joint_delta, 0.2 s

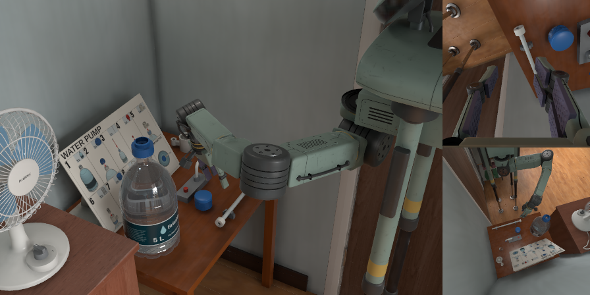R joints -81 103 95 118 62 75 -103, 600 91 206, -10 -29 -95, 95 -33 0, 52. Torso joints 598. Base. Camera -78 1090 1124, 46 -69 -56, -84 -55 -1

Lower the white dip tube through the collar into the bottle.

R481465581526575390362500 T501
